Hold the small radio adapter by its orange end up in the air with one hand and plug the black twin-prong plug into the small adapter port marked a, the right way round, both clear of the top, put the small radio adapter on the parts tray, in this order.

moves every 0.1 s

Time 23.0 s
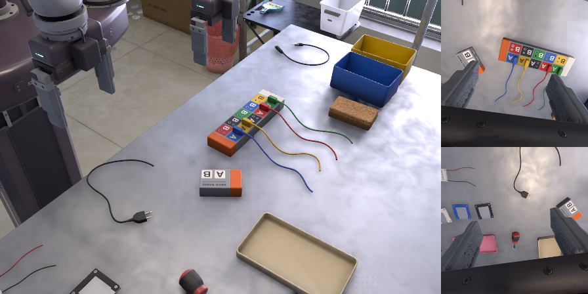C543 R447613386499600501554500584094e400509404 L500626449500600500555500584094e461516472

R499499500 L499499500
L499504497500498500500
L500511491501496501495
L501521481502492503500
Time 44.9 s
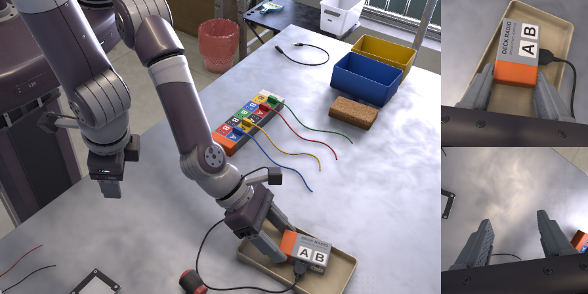C543 R455647380489595529500470596061e432532381 L534681367566570473463499407054e468599431

hold
L499500501500500501510
L499500501500500501507
hold
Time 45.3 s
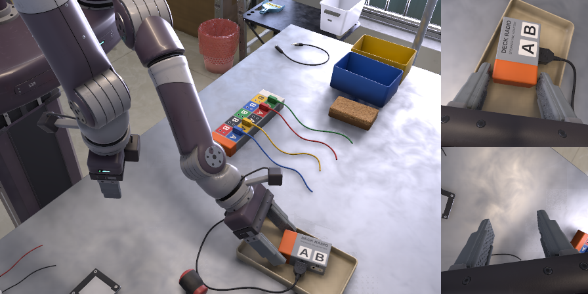C543 R456647380489595529500470596061e432532381 L534681367565571473463499407061e468599430

hold
hold
L499495502
L498491502
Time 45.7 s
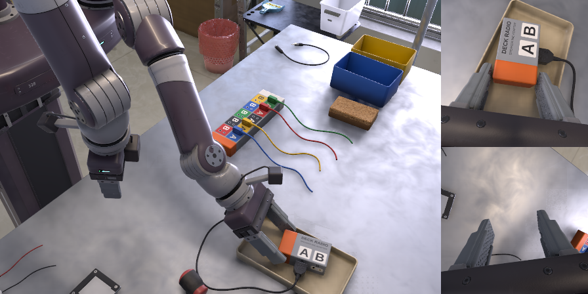C543 R455647380489595529500470596061e432532381 L534680367565571473463499407061e468598431

L496485503
L494480504501500500510
L491473504
L488469505500500500522
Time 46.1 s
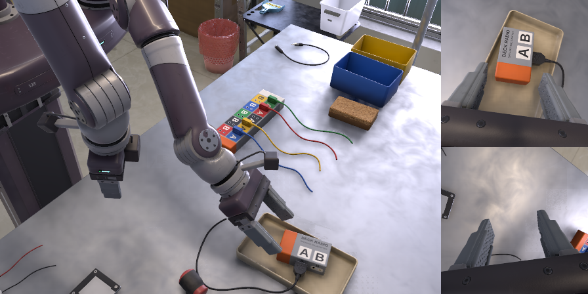C543 R456647380488595530500470595061e432532381 L531671368565571473462500407085e466590432

L485468507
L485470507500500500503
L488477506
L492485505
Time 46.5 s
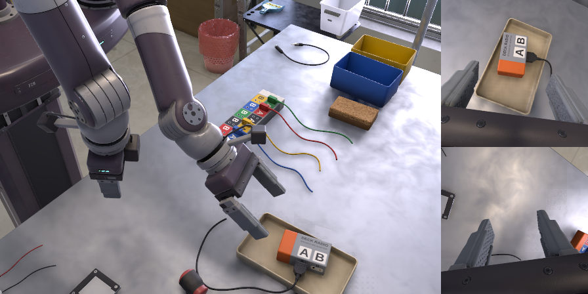C543 R455646380489595530500470595061e432532381 L526660370566570473462499407094e462578435

L496492503
hold
L499499501
hold
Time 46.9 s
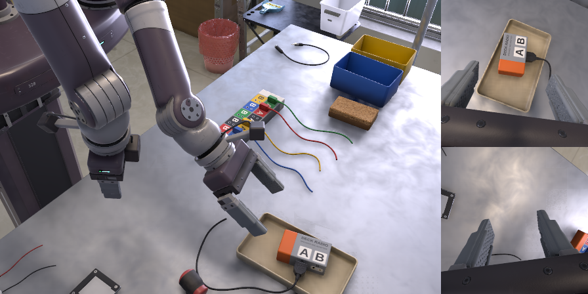C543 R456647380489595529500470596061e432532381 L525659371565571473462499407094e461576436

hold
hold
hold
L499499501
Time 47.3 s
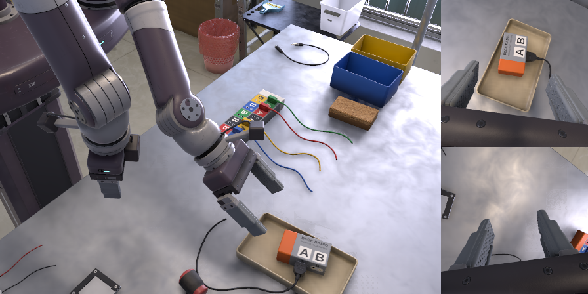C543 R455647380489595529500470596061e432532381 L525659371565571473462499407094e461576436

hold
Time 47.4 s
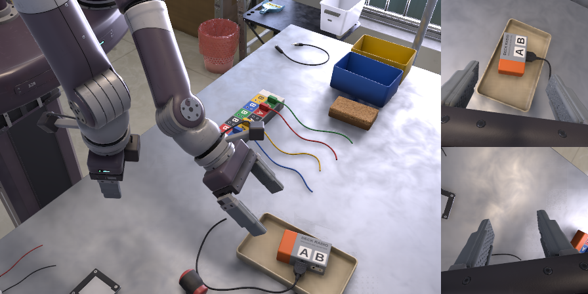C543 R455647380489595529500470596061e432532381 L525659371565571473462499407094e461576436

hold
hold
hold
hold
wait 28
done
